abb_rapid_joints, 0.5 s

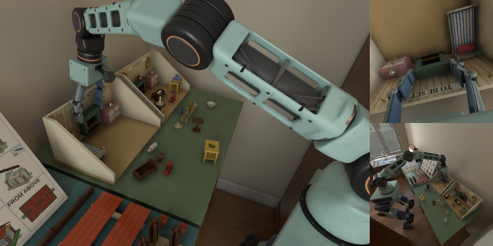R joints -25 63 -38 51 39 66 -27, 730 128 117, 16 6 -99, -35 94 0, 83. Torso joints 320. Base. Camera 103 436 557, 50 -65 -58, -74 -66 10
MoveAbsJ [-25.2,62.7,-38.4,51.4,39.3,66.4,-27.1], vmax, fine, tool0;
g_MoveTo 82.6;
Set_torso [319.6];
Set_base [0.0,0.0,0.0];

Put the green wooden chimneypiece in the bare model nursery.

MoveAbsJ [-25.2,63.0,-38.2,51.7,39.4,65.7,-27.3], vmax, fine, tool0;
g_MoveTo 79.0;
Set_base [-0.1,0.1,0.0];
